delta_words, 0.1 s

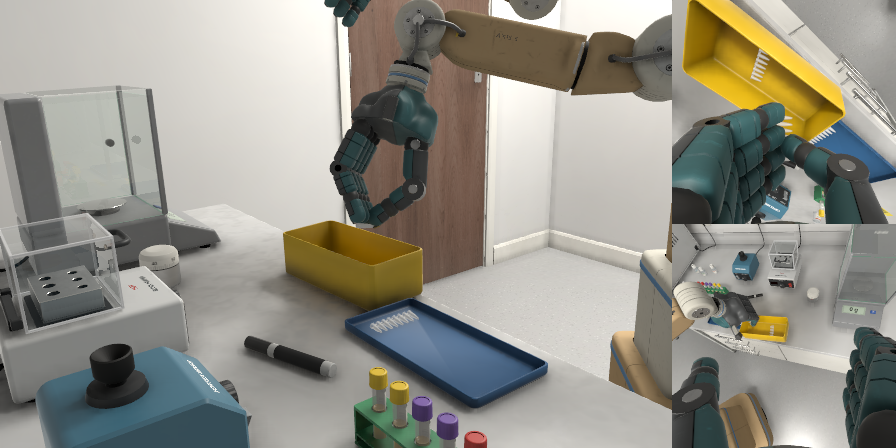R 75 -99 1218, -37 73 -57, -72 16 67, 156, tips 0 -96 181, 43 93 184, 14 93 184, -14 93 184, -43 93 184. L 41 231 847, -31 92 -23, 92 24 -30, 0, tips 0 10 178, 43 -9 183, 14 -9 183, -14 -9 183, -43 -9 183. Camera 366, -1 28 96, 100 5 0

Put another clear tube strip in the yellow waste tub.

R right 0 L left 18 down 7 away 38 tipnear 1 ccw 4 tipleft 2 open 1t500489495i500504498m500504499r500504499l500504498
